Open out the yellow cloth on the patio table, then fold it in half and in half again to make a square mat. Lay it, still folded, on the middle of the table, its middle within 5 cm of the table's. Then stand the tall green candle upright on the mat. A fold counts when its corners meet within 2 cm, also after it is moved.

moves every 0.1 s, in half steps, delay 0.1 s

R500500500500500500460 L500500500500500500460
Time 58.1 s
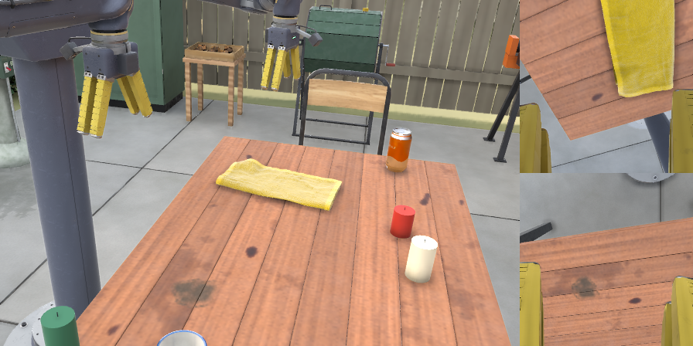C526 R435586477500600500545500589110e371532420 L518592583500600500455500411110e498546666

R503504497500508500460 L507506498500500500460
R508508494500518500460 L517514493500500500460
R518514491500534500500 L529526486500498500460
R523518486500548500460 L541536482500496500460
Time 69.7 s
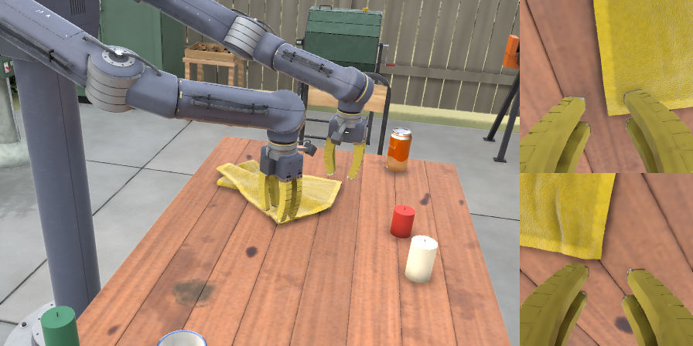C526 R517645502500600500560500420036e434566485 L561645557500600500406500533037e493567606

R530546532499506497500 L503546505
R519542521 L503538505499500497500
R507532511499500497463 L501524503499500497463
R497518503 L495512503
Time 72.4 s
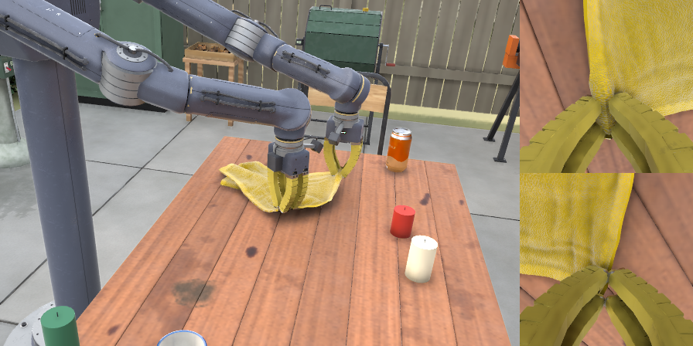C526 R521645509502600500557499418000e438565494 L561645559502600499405502532002e493569612

R494532492
R494542492
R496536492500502500535
R497518495
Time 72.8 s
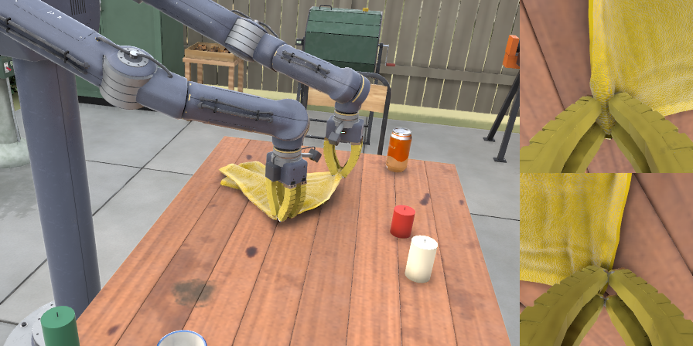C526 R520652508502600500557499418000e437568497 L561645559502600499405502532002e493569612

R499502497500500500500
R500494500
R498490499
R495478494
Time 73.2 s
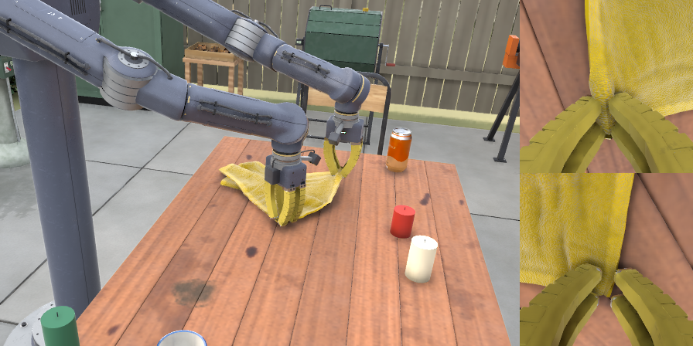C526 R520652507502600500557499418025e437568496 L561645559502600499405502532002e493569612

R492466491
R487462488501500503500
R486468485501498504500
R489482488
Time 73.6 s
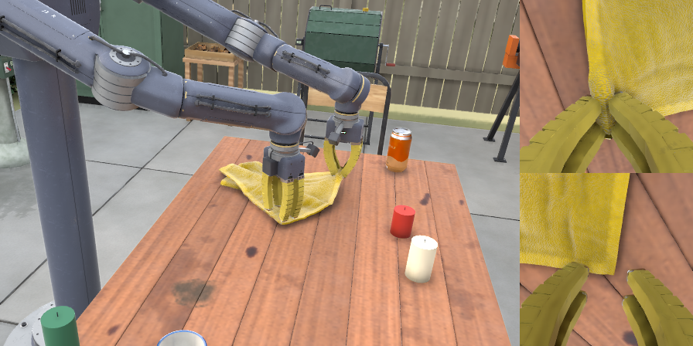C526 R518646505501600500557499418036e436566489 L561645559502600499405502532002e493569612

hold
hold
hold
R515508507499502496500
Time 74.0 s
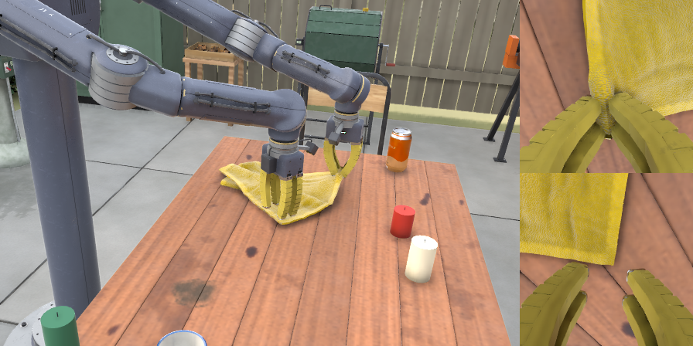C526 R517644504500600500558500418036e435565487 L561645559502600499405502532002e493569612

R529518515500504494500
R532534518500504494500
R525544514498502493500
R515542507
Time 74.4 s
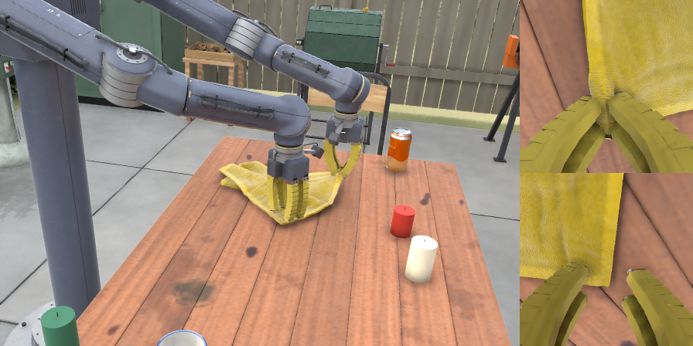C526 R522649507503600500556498417036e438566494 L561645559502600499405502532002e493569612

R505528504499500497463
R499516504
R493508508
R494506506
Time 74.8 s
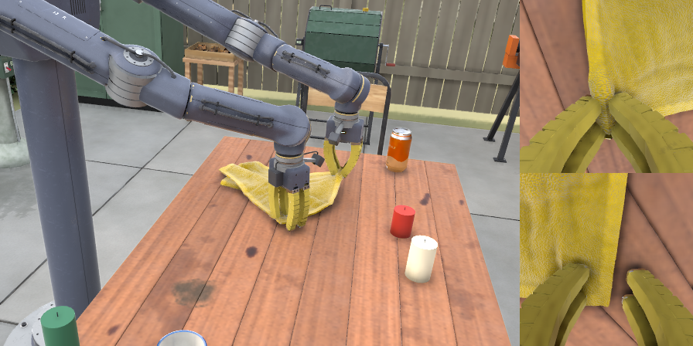C526 R523654508505600500556497417035e439568502 L561645559502600499405502532002e493569612

R497508503
hold
hold
hold
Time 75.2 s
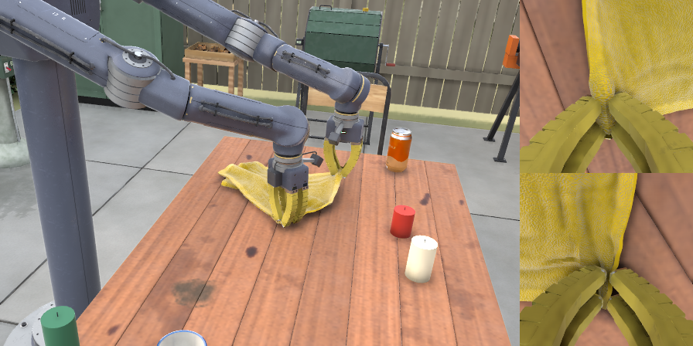C526 R523655509505600500556497417002e438569501 L561645559502600499405502532002e493569612

hold
hold
R499500497
R499484497
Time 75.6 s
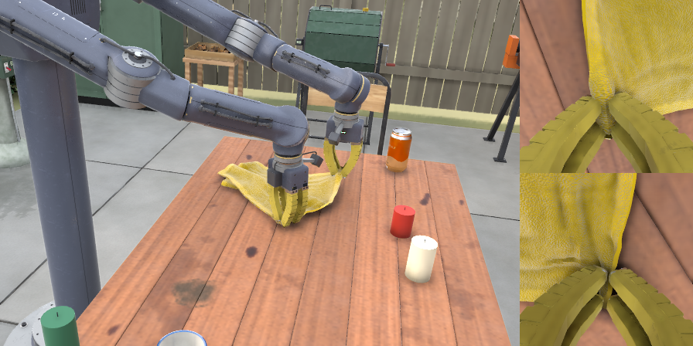C526 R523655509505600499556497417001e438569501 L561645559502600499405502532002e493569612

R498466499
R500454500e494490465
R500456500
R501472498
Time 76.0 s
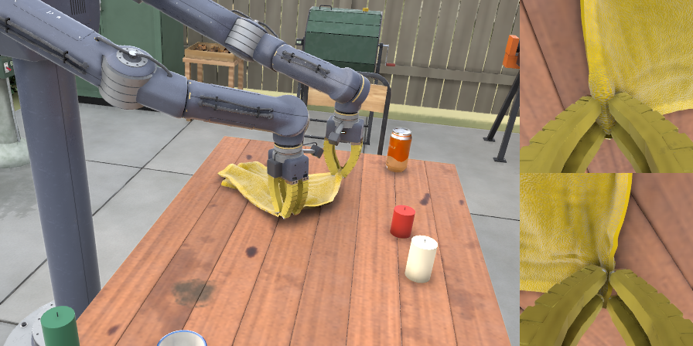C526 R523648509505600499556496417001e437568495 L561645559502600499405502532002e493569612

hold
hold
hold
hold
R502482494500494500500 L497482495500502500500
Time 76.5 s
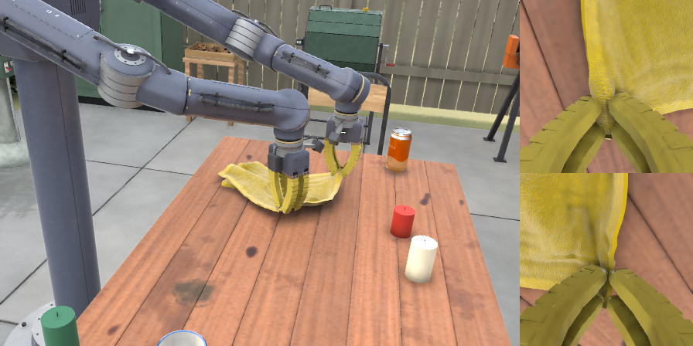C526 R523645509505600499556497417001e437566493 L561645559502600499405502532002e493569612

R503460484499488502500 L494460492500504500500
R503432471499480502500 L493434487500506500500
R503416465501472503500 L491418482501508503500
R504404459501468504500 L490404480501508503500
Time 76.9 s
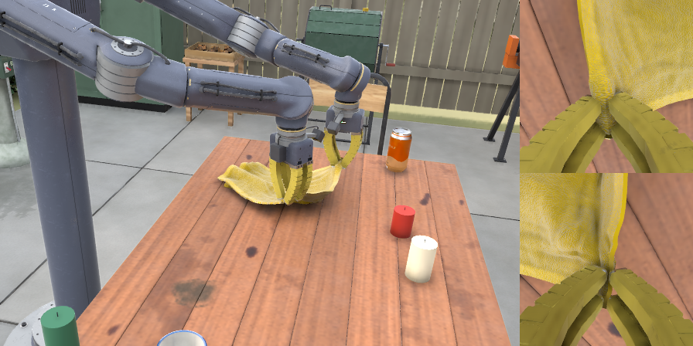C526 R523635505505600499564497423001e437562489 L560636557502600499406502535002e495568615

R505400458501468504500 L488400479501510503500
R504400459499468504500 L487400481501510503500
R503400457499468504500 L486398479501510503500
R503402457501468504500 L486400477499508502500
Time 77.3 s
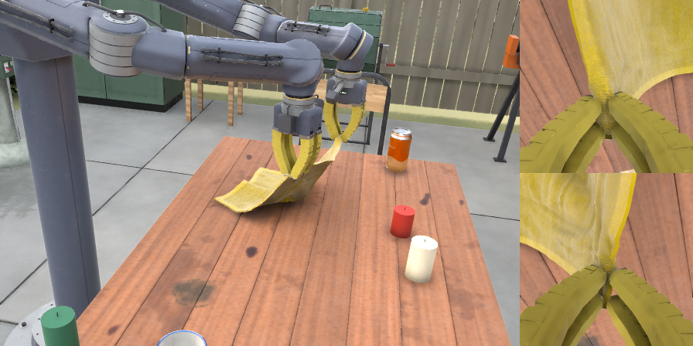C526 R524615496502600500580498441001e438548481 L557615553501600500409501541002e498560617

R504402453501470504500 L487402475
R507406445499476502500e500442485 L482406463501498503500
R508410442498482499500 L477410453501492503500
R507414437499486497500 L476412449500488500500
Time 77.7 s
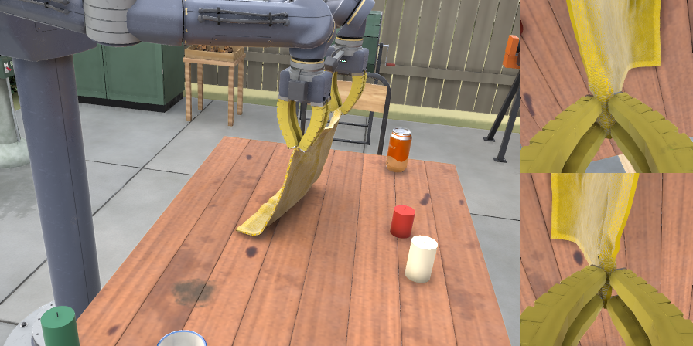C526 R525594486501600500591499457001e439534477 L553595546500600500409500542002e501550615

R508412435499486497500 L476412449500486500500
R506412433499486497500 L477414447501486503500
R507418431497486497500 L480418443501486503500
R508440427496490492500 L487440435500490500500
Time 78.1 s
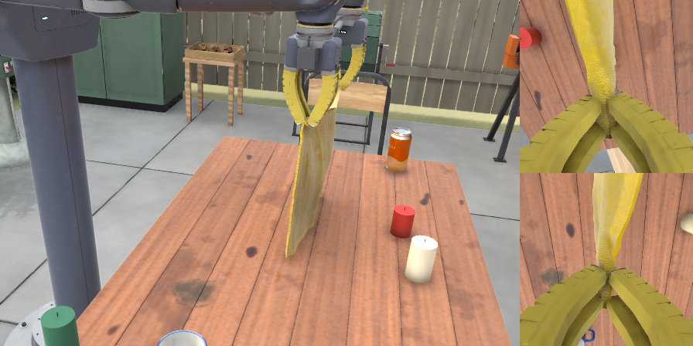C526 R527574470503600499595497468001e439519476 L548574534500600500405500532002e501534603

R509468423495494490500 L495466427500494500500
R507490431495498490500 L502490434
R505496449495500490500 L503496449
R504498474 L503500476
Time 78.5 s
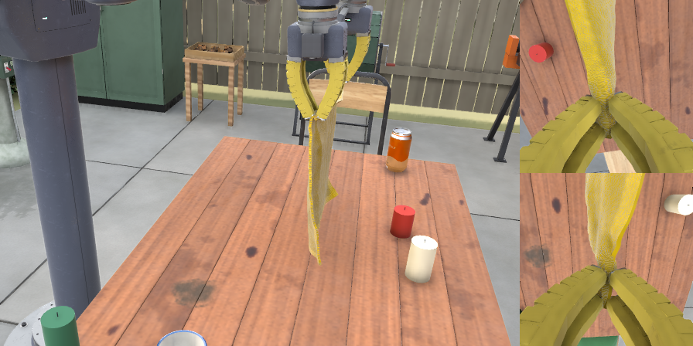C526 R528570457509600497595490471001e438517475 L548570521499600501404499529002e497528590

L503500490
L502502501
hold
hold
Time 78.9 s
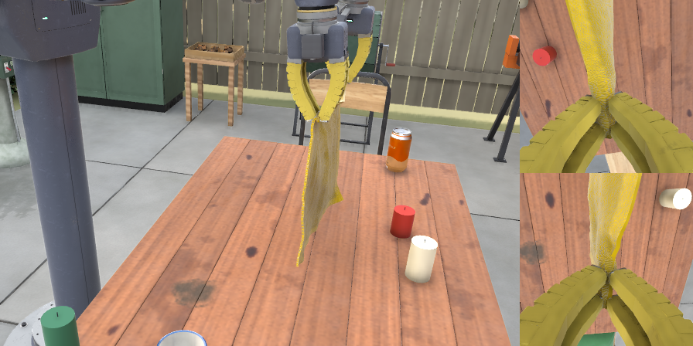C526 R528570455511599496595488471001e437517473 L548570519500600500404500529002e494527585

hold
hold
R500500500 L500500500
hold
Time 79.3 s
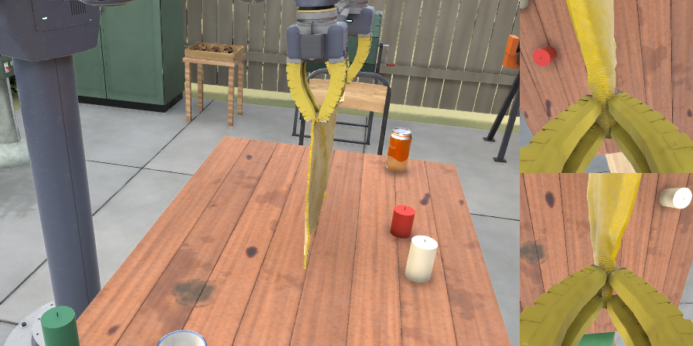C526 R528570455511599496595488471001e437517473 L548570519500600500404500529002e495527585

hold
hold
hold
hold
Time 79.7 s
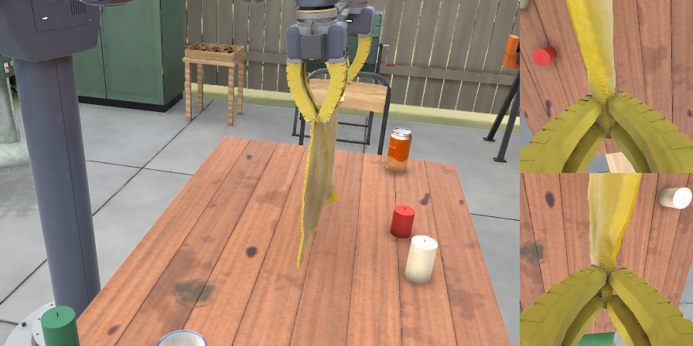C526 R529570455511599496595488471001e437517473 L548570519500600500404500529002e495527585

hold
hold
hold
hold
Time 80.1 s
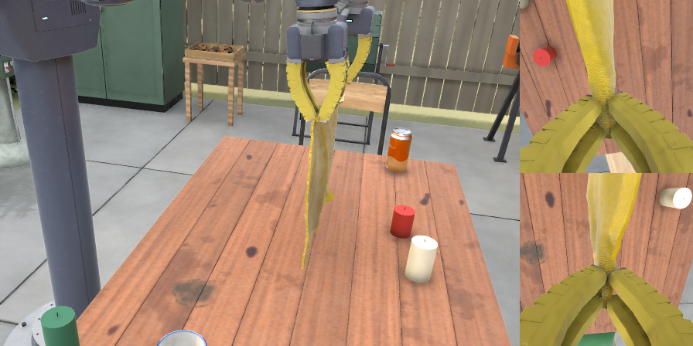C526 R529570455511599496595488471001e437517473 L548570519500600500404500529002e495527585

hold
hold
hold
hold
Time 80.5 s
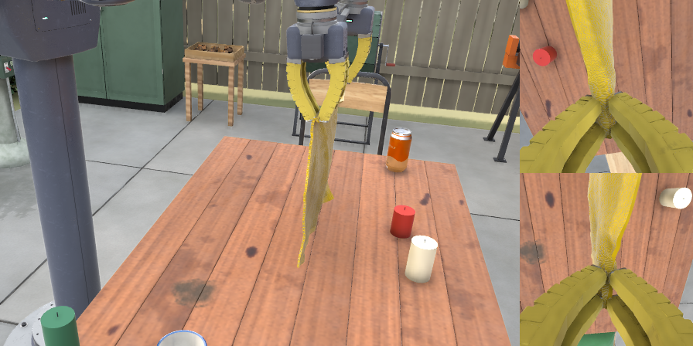C526 R529570455511599496595488471001e437517473 L548570519500600500404500529002e495527585

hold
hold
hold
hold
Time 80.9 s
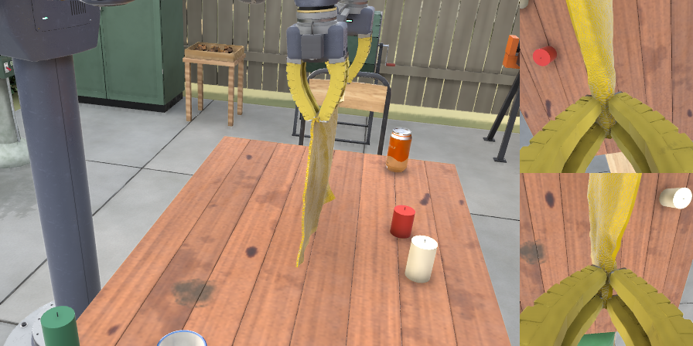C526 R529570455511599496595488471001e437517473 L548570519500600500404500529002e495527585

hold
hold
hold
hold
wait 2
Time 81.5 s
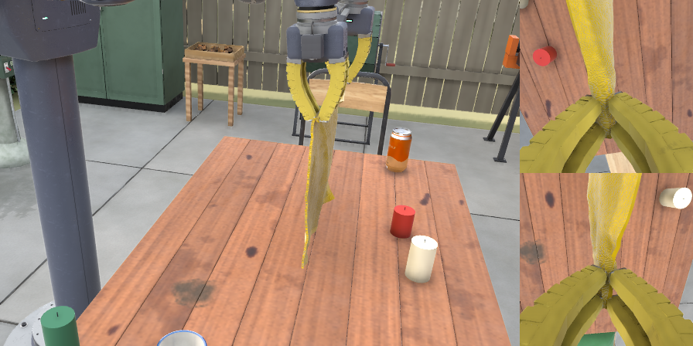C526 R529570455511599496595488471001e437517473 L548570519500600500404500529002e495527585

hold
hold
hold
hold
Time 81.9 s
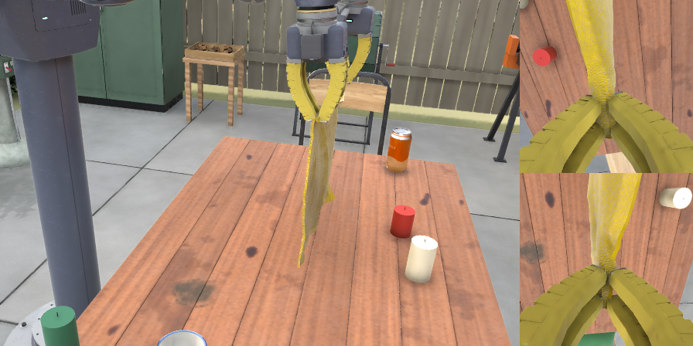C526 R529570455511599496595488471001e437517473 L548570519500600500404500529002e495527585

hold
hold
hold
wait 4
R500520500 L500520500
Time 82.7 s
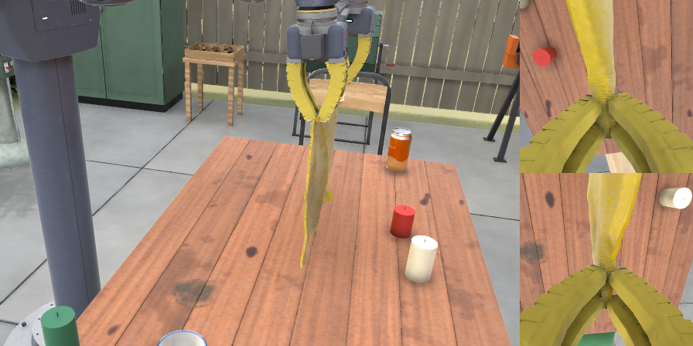C526 R529570455511599496595488471001e437517473 L548570519500600500404500529002e495527585

R500544500 L500542500
R498566499 L497566501
R493574502 L493574502499500497500
R477574507501500498500 L477576507497500495500
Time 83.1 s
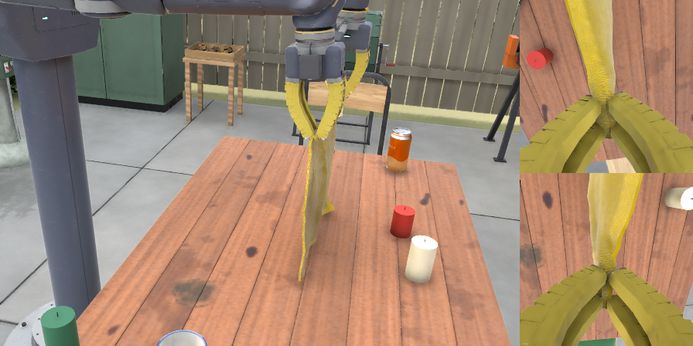C526 R528580455511599496595488471001e437522472 L548580520500600500404500529002e495532586

R458570514e444556418 L458570514498500493500
R440566517499500496500 L442566519498500493500
R431568520 L433566521496500492500
R428568522501498496500 L430568522496500492500
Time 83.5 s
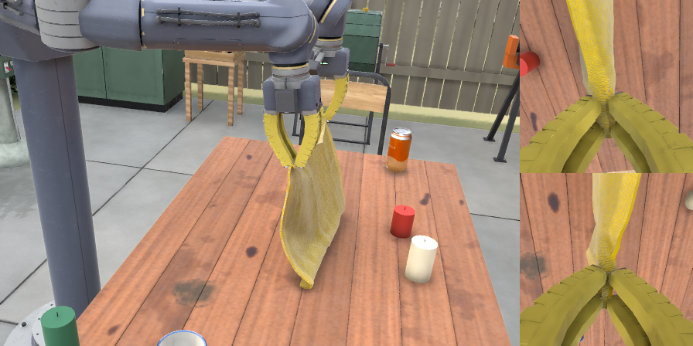C526 R519594458513599495595486471001e427533458 L538594522505600499405506530002e497546598

R428568523 L428568523497500491500
R428568522501500498500 L428568522497498491500
R428570522501500498500 L430568522498498493500
R428570522501500498500 L428570522498500493500
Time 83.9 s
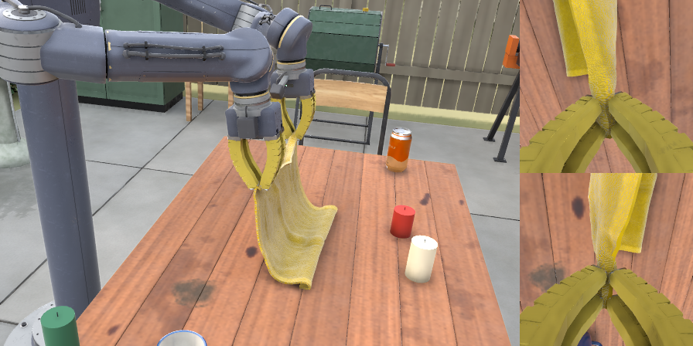C526 R502611464516599495594483471001e410545443 L521611528514599496405514529002e497562614

R428568522501500498500e444554472 L428568522497500495500
R430568522 L430570522499500497500
R431570520 L433570521
R431572520 L428570522
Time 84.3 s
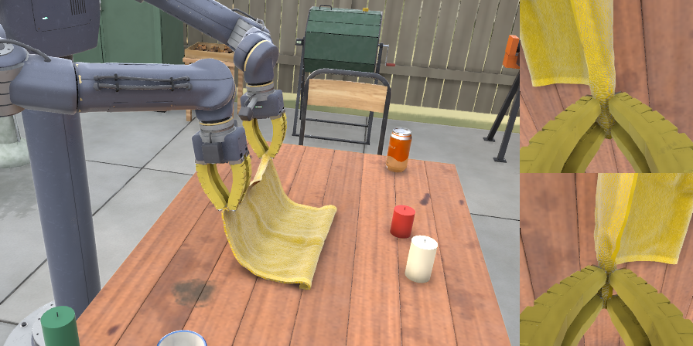C526 R487625468517598495594482471001e398556438 L506625532517598495406518529002e493572621

R430570522 L430570522
R428570522 L430570522
R430568522 L431570520
R433564521 L433564521
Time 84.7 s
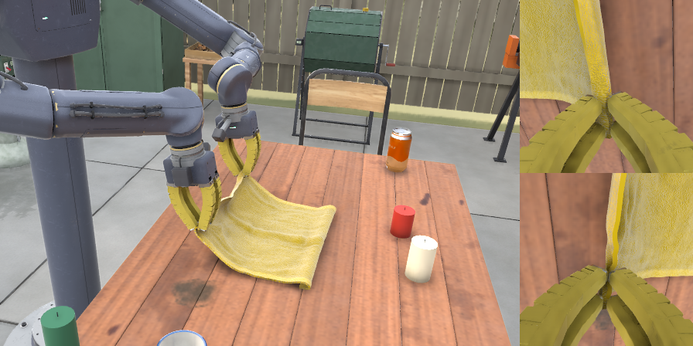C526 R474638472517598495594482471001e391562436 L494638536517598495406517529002e490580625

R435556520 L435556520
R440544519 L440542519
R442532519 L442532519
R449524515 L449524515
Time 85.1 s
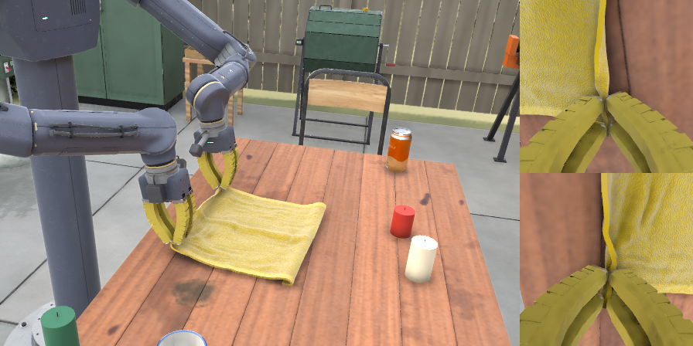C526 R459650477517598495594482471001e380570434 L479650541517598495406517529002e484589629

R458520512500500500535 L458518512500500500535
R475510507 L474508509
R488498505 L488498505
R499490502 L500492500
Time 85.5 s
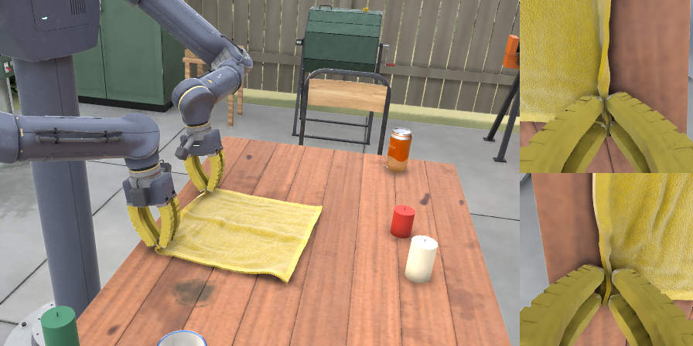C526 R453652478517598495594482471013e376571433 L473652543517598494406518529005e482592630

R501488498 L503488499
R493482487503500509500 L497482501504500508500
R483478474507500519500 L491476503507500517500
R479474466507500523500 L489474501507500523500
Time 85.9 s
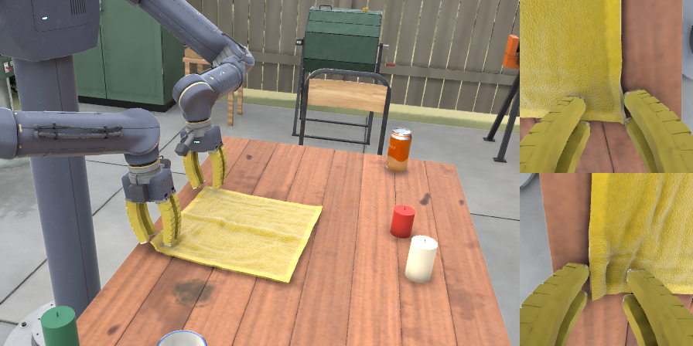C526 R452648476511599497595489471036e376568431 L472648543511599497405512529037e484589629

R479474468506500521500 L489474503505500523500
R487482481504500514500 L493482502503500516500
R494492492502500507500
L500500500501500503500
